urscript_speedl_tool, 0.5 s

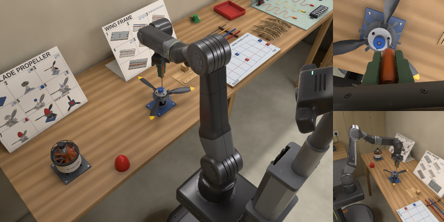R -20 870 1012, 0 100 0, 39 0 92, 20. Base. Camera 1068, 0 75 67, 100 0 0

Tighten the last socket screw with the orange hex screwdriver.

speedl(in_tool([0.001, 0.002, -0.014, 0.00, 0.00, -0.39]), a=5)
rq_move(255)
set_base([0.000, 0.000, 0.000])
